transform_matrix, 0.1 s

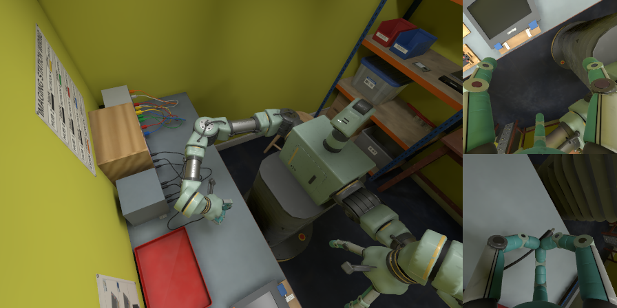R 436 -41 881, -54 7 -84, -31 91 27, 3, tips 0 -9 133, 8 5 130, -8 6 133. L 270 335 1125, 0 0 -100, 0 -100 0, 142, tips 0 82 147, 71 -41 147, -71 -41 147. Base. Camera 620 194 1714, -34 -45 -82, -87 49 9
right matrix: -0.780 -0.313 -0.542 0.436 -0.411 0.909 0.067 -0.041 0.472 0.275 -0.838 0.881; gripper: 0.003; thumb: 0.000 -0.009 0.133; index: 0.008 0.005 0.130; middle: -0.008 0.006 0.133
left matrix: 1.000 0.000 0.001 0.270 0.000 -1.000 0.002 0.335 0.001 -0.002 -1.000 1.125; gripper: 0.142; thumb: 0.000 0.082 0.147; index: 0.071 -0.041 0.147; middle: -0.071 -0.041 0.147
base: 0.000 0.000 0.000

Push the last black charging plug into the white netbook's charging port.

right matrix: -0.643 -0.535 -0.548 0.433 -0.599 0.797 -0.074 -0.057 0.477 0.281 -0.833 0.923; gripper: 0.000; thumb: 0.000 -0.005 0.130; index: 0.006 0.003 0.128; middle: -0.001 0.001 0.128
left matrix: 1.000 0.000 0.001 0.270 0.000 -1.000 0.001 0.336 0.001 -0.001 -1.000 1.125
